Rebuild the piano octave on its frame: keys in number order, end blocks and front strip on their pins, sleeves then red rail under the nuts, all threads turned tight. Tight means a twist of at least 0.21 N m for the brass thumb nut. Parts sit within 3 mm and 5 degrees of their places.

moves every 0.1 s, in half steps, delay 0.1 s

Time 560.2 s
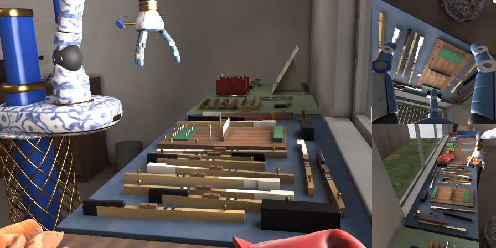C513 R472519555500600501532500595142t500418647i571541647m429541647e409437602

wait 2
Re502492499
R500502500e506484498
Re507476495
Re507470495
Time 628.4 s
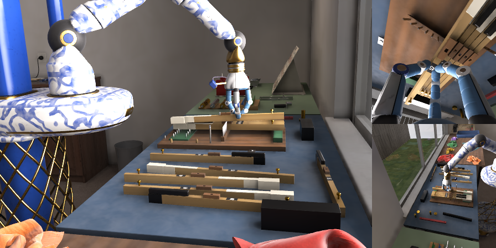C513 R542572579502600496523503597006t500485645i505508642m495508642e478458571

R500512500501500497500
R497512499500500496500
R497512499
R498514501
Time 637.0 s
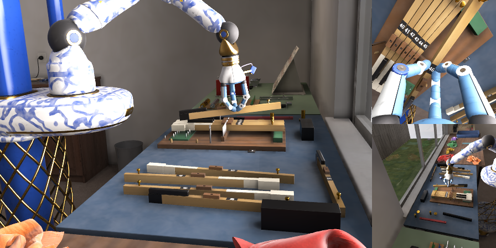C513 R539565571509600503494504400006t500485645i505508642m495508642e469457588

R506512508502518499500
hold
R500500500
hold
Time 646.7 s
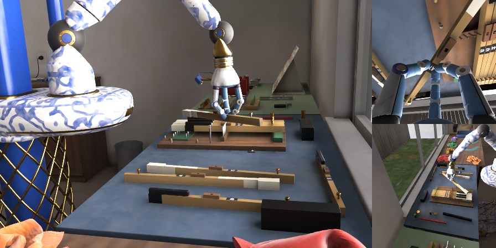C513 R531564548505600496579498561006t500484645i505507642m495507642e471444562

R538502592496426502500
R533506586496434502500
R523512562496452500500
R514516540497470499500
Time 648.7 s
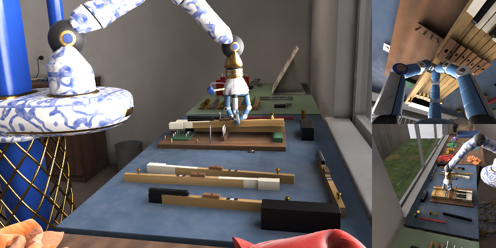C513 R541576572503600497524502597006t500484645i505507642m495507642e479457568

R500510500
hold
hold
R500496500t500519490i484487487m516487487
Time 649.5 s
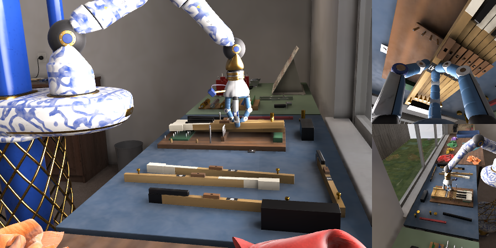C513 R541577573503600498523501597009t500482646i506508643m494508643e480459567

Rt500499500i501501500m498501500
R500498500t500495500i507503501m493503501
Rt500493500i510503502m490503502
Rt500495501i511503503m489503503
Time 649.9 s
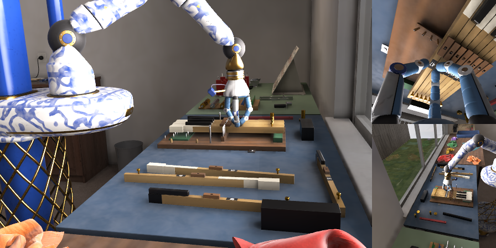C513 R541577572503600498523501597016t500479646i510510643m490510643e480459567

Ri509502503
R500496500m495501502
R499478498i505501501m497501501
R498458494i504501501
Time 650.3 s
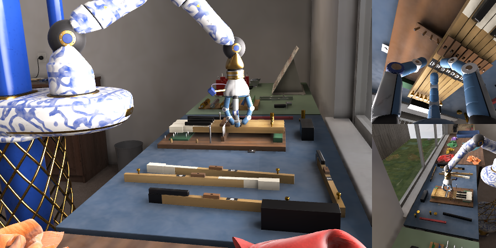C513 R541576572502600498523501597031t500475647i519512646m480512646e480458567

R495454472
R490466444i501500500m499500500e487470475
R486482408501502502500e493474457
R482492384
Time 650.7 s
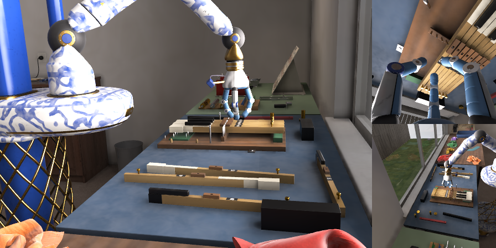C513 R539568564503600498523501597033t500475647i522512647m479512646e477452564

R479498370
R478500368
R478500368501502502500
R478500368
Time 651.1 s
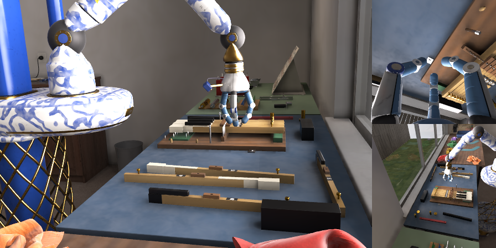C513 R535568538502600499524501597033t500475647i522512646m479512646e477448550

R478500368e497502434
R479500370498502501500
R479500372
R480500370501502502500
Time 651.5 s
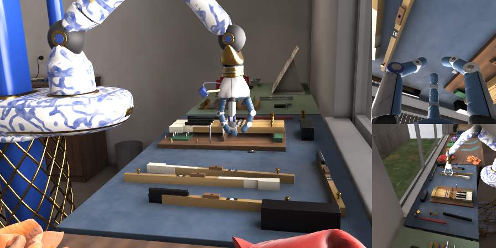C513 R531568510501600499526501597033t500475647i522512646m479512646e476449535

R478500368501502502500
R478500368
R479498370500502500500
R479498370
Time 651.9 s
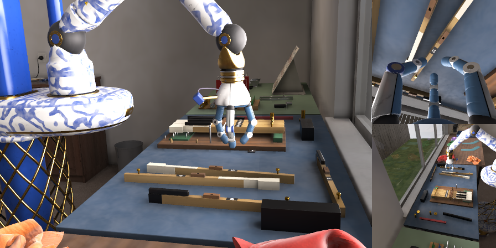C513 R527568482501600500527500596033t500475647i522512646m479512646e474453519

R479500370e492542434
R479502372498502501500
R481502380
R482508395500502500500
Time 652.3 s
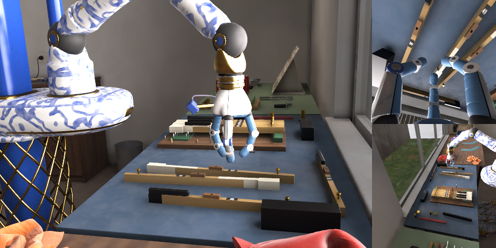C513 R523568455500600500528500596033t500475647i522512646m479512646e472462504

R490526428
R495546463
R499554487
R499548498
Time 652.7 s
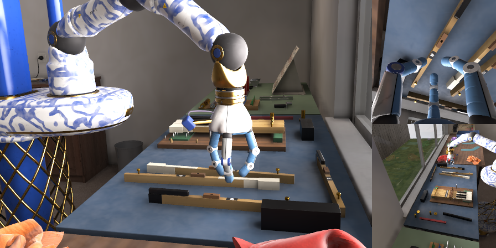C513 R521575442500600501528499596033t500475647i522512646m479512646e471474494

R500530500
hold
hold
hold
R503512501
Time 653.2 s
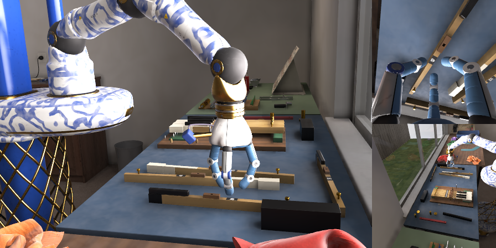C513 R521580442500600500529500596033t500475647i522512646m479512646e471478493

R503526503
R503532503
R503528501t500504500i498499500m502499500
R500524500t500509500i493496500m507496500
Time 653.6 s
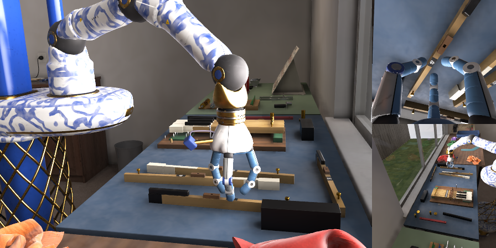C513 R521584442500600500529500596033t500475647i522512646m479512646e472481492

R500518500t500512500i490495500m510494500
R500510500t500506500i490495500m509495500
R500504500t500500499i495498500m504497500
Rt500504498i499499499m501498499
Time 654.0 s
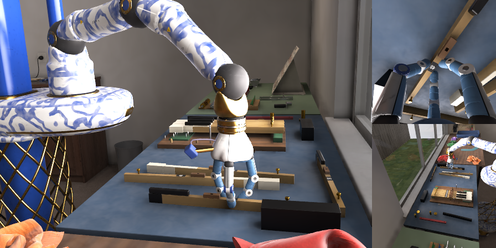C513 R522588442500600500529500596017t500484648i515509647m486509647e472484492

Rt500514494i489492493m511492493
Rt500523489i479486485m521486485
Rt500527484i473482478m528482477
Ri480482483m521482482
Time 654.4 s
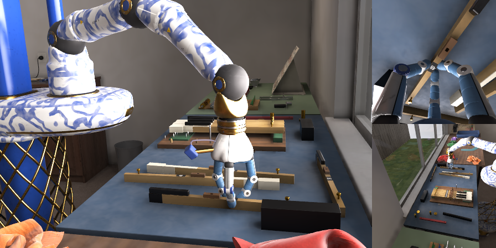C513 R522589442500600500529500596009t500485647i508508644m492508645e472484492

Rt500524486i485483486m516483485
R500496500t500523487i487483488m514483487
R500484500m513483488
R498464501t500522487i488483488m512482488
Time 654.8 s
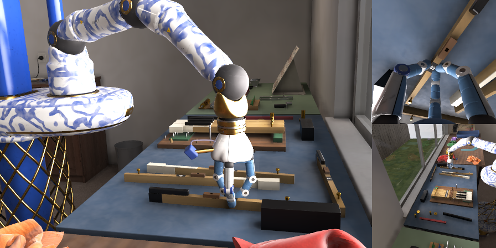C513 R522588442500600500529500596007t500485647i506508643m494508643e472484492

R500436504i489483489
R502412510m511482489
R506406536i490483490
R510414565500498500500e498412553
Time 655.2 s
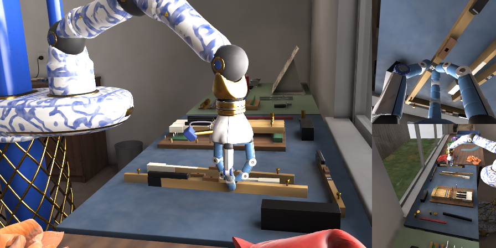C513 R522577443501600500529500596006t500485647i506508643m494508643e471475494

R516442595e502418568
R517470614499498498500t500523487i491482491m509482490e508432570
R518490622
R519496624497498499500t500522488i484487487m516487487
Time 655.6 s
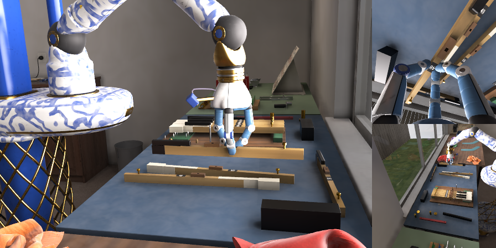C513 R524564461502600499527500596006t500485647i506507644m494507644e471458506

R519500624
R519500624t500521489i485487488m515487488
R519500624499498498500t500520489i486487488
R519498624
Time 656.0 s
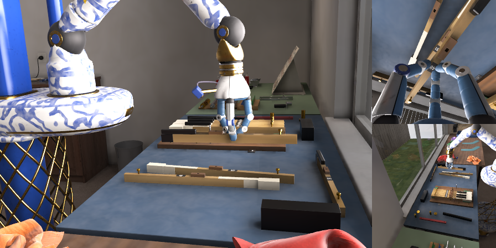C513 R528564487502600497527502596007t500485647i505508644m494508644e473449521

R519498624497498499500i487487489m514487489
R519500624497498499500t500520490e506490578
R521498623e504494578
R519498624499498498500
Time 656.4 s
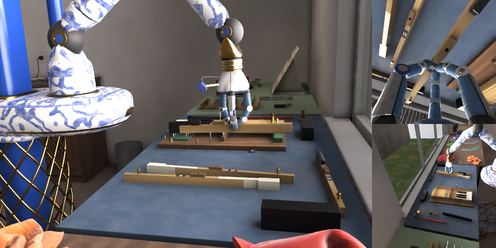C513 R532564513504600495525504597007t500485647i505508644m494508644e474445537

R518500622
R519500624499498498500t500519490i488488490m513488490
R519500624499498498500t500518490i489488490m512489490
R518500622497498499500t500518491i490488491m512489491
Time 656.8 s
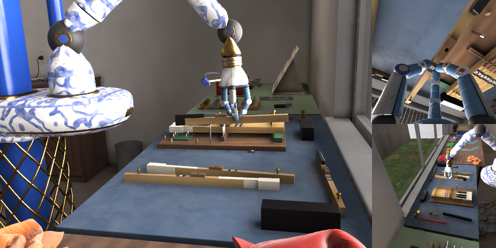C513 R536564539505600494524504597007t500485647i505508644m494508644e474445552

R516502610m511489491
R516504595499498498500
R512512571i489489491
R507516547
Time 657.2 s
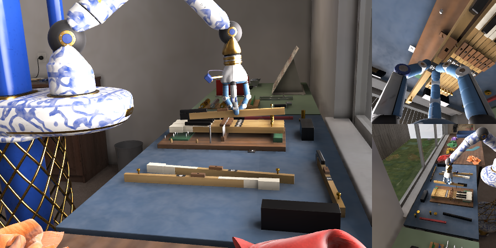C513 R539564563505600493523506597007t500485647i506508644m494508644e474449565

R503512523
hold
hold
R500498500
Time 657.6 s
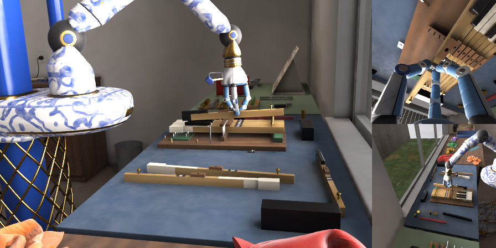C513 R540567569506600493523506597007t500485647i506508644m494508644e475451568

R500500500499500498500
R500508500497500497500e500504515
R500514500497500497500e501508519
R498518501
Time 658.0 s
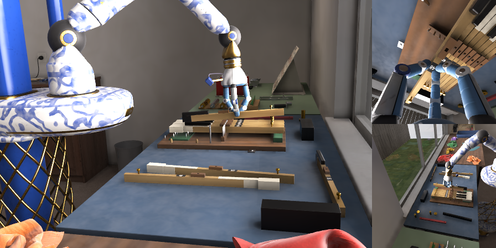C513 R540568569507599492523507597007t500485647i506508644m494508644e475451569

R500518500
R500516500
R500514500
R500516500
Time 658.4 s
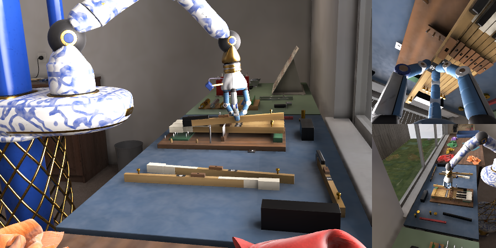C513 R540572569507599491523507597007t500485647i506508644m494508644e476453571

R500516500501502502500
R502516499
R502516499501502502500
R499518498502500504500
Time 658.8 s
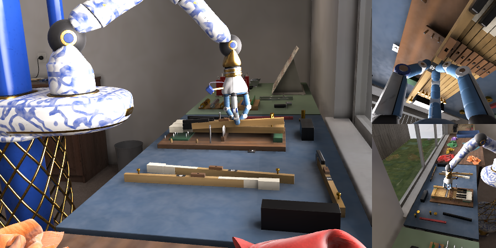C513 R540575569506599491524507597007t500485647i506508644m494508644e477456571

R499516498
R502508499499500503500
R500502500
R500500500500500500500
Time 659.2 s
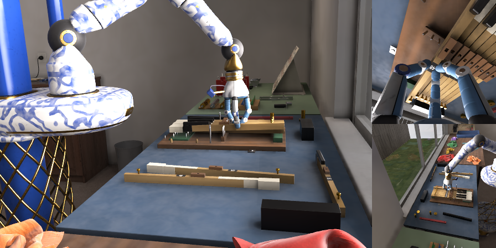C513 R540578569504600492524507597007t500485647i506508644m494508644e479459570

hold
Rt500513494i492492494m508492494
R500498500t500505498i497497498m503497498
R500496500t500499500i501500500m499500500
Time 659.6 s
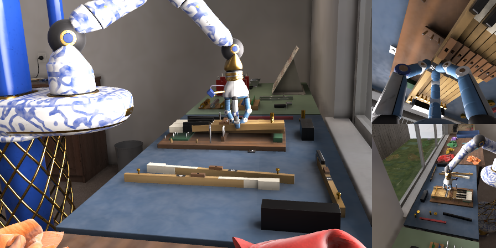C513 R540578569504600492524507597007t500485647i506508644m494508644e479459570

Rt500499500i501501500m499501500
R498496501t500499500i501501500m498501500
Rt500498499i502501500m498501500
Rt500495499i506502500m494502500
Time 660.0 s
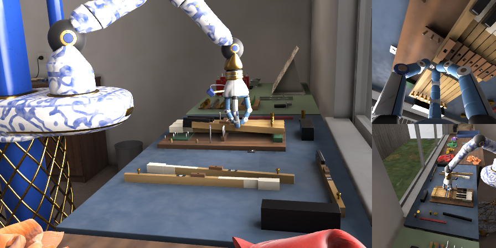C513 R540577569504600492524507597012t500482648i508509644m492509644e479458570

Rt500492499i511503501m489503501
Ri511503502m489503502
Ri509502502
Rt500499500m495501502
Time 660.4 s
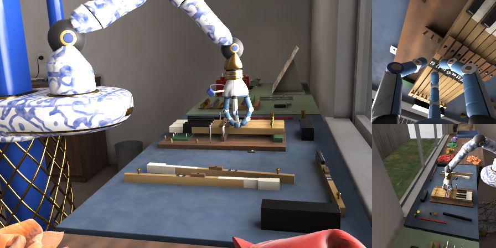C513 R540577569504600492524507597028t500475647i517512645m482512645e479458570

R499496498i505501502m497500501
R499478498i505501502
R496458495i505501502
R486454478i502500500
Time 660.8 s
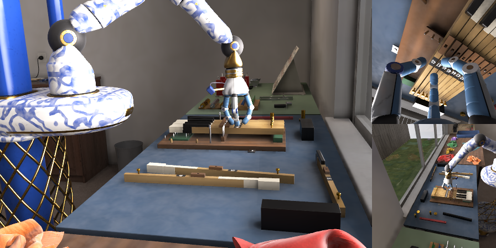C513 R540574569504600492524507597034t500475647i521513647m479512647e478457570

R474464452501500502500i500500499
R459480422
R445494399503500503500i499500500
R437500390
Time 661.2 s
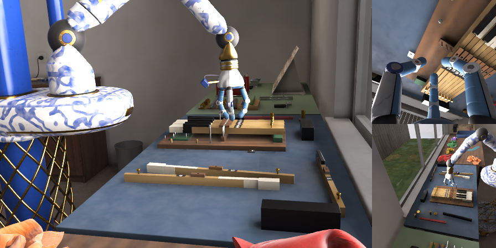C513 R533568557504600492524507597034t500475647i522513646m479512647e474449564

R435500386503500503500
R437500385e482474432
R437500385503500503500e481478432
R438498387
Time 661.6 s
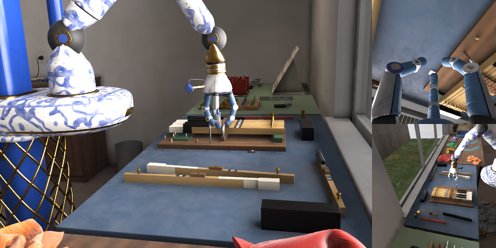C513 R521568533503600495523504597034t500475647i522513647m479512647e471441549

R436498388503500503500
R435500386
R435500386503502503500
R438500387
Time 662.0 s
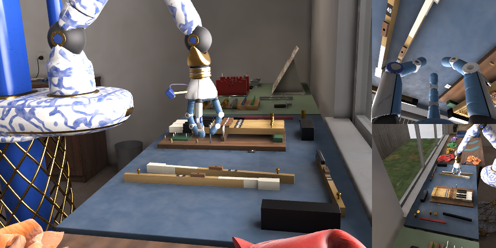C513 R507568509502600497523502597034t500475647i522513647m479512647e466438533

R439500389503500501500
R443502398
R448510411502500504500e483510449
R467528442
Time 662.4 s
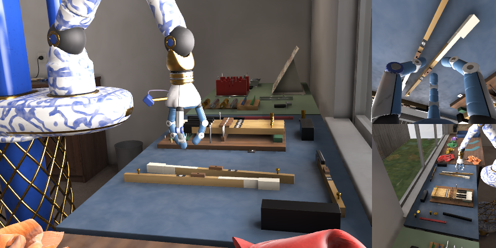C513 R495568486501600500524500597034t500475647i522513647m479512647e459438516

R486546471
R494554490
R498548496
R500528500
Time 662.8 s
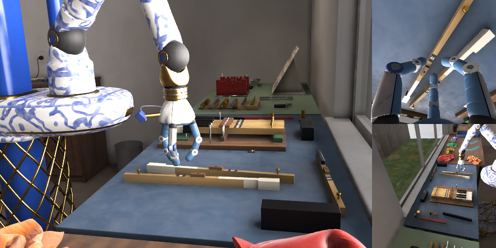C513 R492578480499600500524500597034t500475647i522513647m479512647e461444509

hold
hold
hold
R503514501
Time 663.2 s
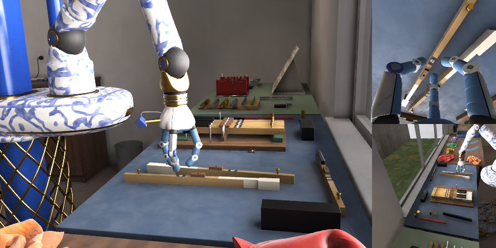C513 R492580480500600500524500597034t500475647i522513647m479512647e463446508

R505526502502500499500
R505532502
R503528501t500503500i497498500m503499500
R500524500t500509500i493496500m507496500
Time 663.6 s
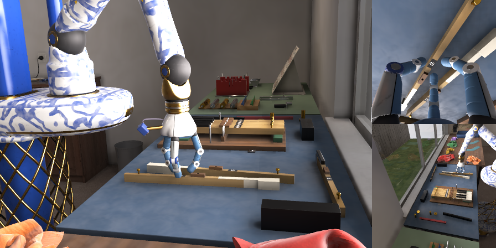C513 R493585481500600501524499597034t500475647i522513647m479512647e464450506

R500518500t500512500i489494500m511494500
R500512500t500504499i495497498m504497498
Rt500511495i485491492m515491492
Rt500520488i477485483m523485483
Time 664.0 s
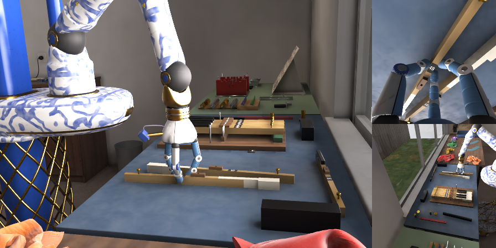C513 R493589481500600501524499597017t500482647i514509646m486509646e466453504

Rt500526484i472483478m528483478
Rt500527483i481484483m520484483
Ri478484481m522484481
Rt500525485
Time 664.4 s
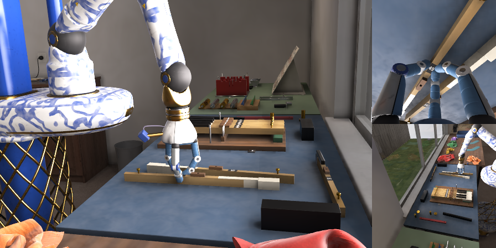C513 R493589481500600501524499597006t500484645i505507642m494507642e466453504

hold
R500496500t500525485
R500482500
R500460500
R500430500
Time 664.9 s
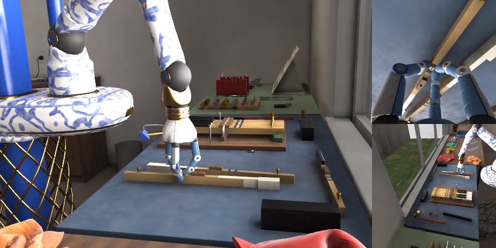C513 R493587481500600501524499597006t500484645i505507642m495507642e465452505

R501406502500502500500
R505404513500512500500e470438552
R513418527500528500500
R528450547502550499500
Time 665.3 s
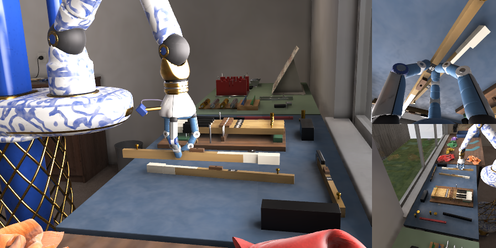C513 R493570482501600500527500596006t500484645i505507642m495507642e459440512

R536480561502568499500
R542496569502576499500
R541500574502580499500
R541500574501582497500
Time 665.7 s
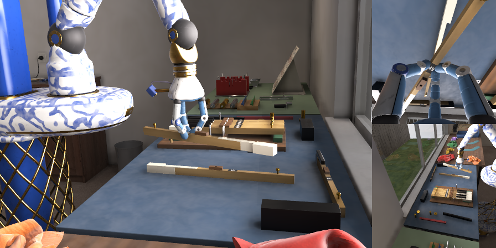C513 R500564494501600501566499575006t500484645i505507642m495507642e461436524

R541500574501582497500
R541500574504580498500
R541500574504580498500
R541498572503580497500e517512573
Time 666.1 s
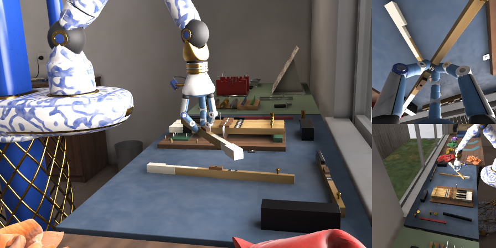C513 R508564509502600501597498526006t500484645i505507642m495507642e466437538

R541498574503582497500
R541498574504582498500
R543500573506582498500
R541500574506580498500
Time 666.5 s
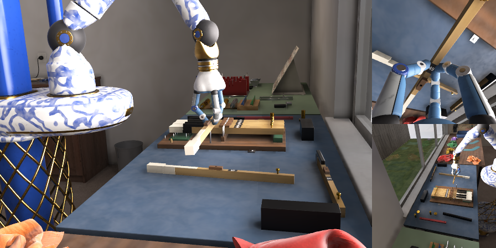C513 R517564525504600501595497467006t500484645i505507642m495507642e469440553

R541498574506580498500
R541498574504582498500
R541500572506582498500
R541500574506580498500
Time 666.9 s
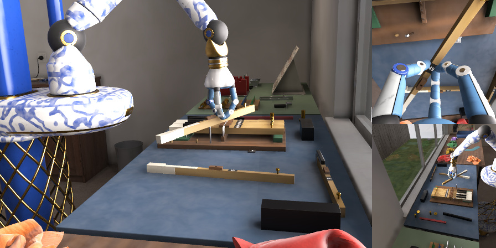C513 R526564540505600502560498420006t500484645i505507642m495507642e470445567

R541500574506580498500
R540500570506578498500e498538564
R536502565506572498500
R527510549506556498500
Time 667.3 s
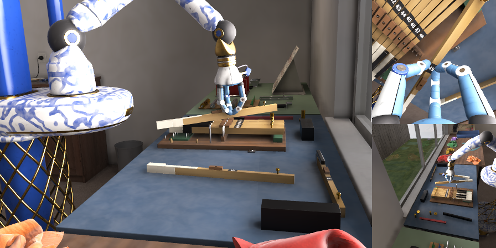C513 R534564556507600502507501400006t500484645i505507642m495507642e470452580

R517518530504536498500
R507514512502516499500
R502506504502504499500
R500500500
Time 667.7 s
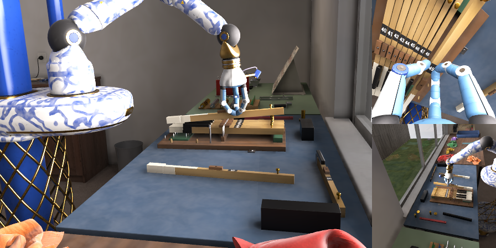C513 R538567563508600502478504403006t500484645i505507642m495507642e471458586

hold
R500498500500500500500
hold
R500504500
